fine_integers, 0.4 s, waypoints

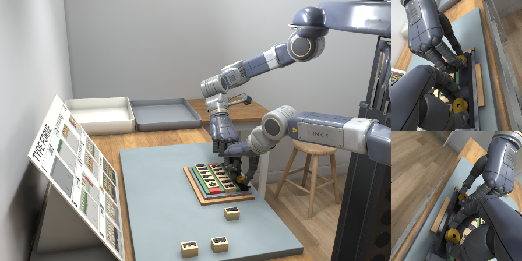R 398 -51 62, 0 6 -100, 2 100 6, 17, tips 15 32 124, 24 64 125, 7 63 125, -10 40 60, -21 40 55. L 397 53 60, 2 -5 -100, -37 93 -6, 16, tips 17 -32 124, 23 -63 125, 6 -63 126, -10 -40 62, -21 -39 56. Base. Camera 756 858 518, -25 -90 -35, -97 26 3
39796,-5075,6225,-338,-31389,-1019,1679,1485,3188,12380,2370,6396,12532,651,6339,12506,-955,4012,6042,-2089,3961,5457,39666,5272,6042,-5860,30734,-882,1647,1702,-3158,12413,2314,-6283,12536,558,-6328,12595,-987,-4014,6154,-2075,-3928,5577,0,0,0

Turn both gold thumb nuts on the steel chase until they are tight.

39603,-5023,6025,-10363,-29876,-958,211,1795,5023,11740,2215,5533,12266,621,5449,12171,-958,4070,5780,-2088,4028,5292,39704,5114,6192,4208,31273,-1002,164,1671,-4953,11805,2185,-5395,12261,561,-5038,12097,-982,-4121,5733,-2077,-3950,5336,12,14,-1
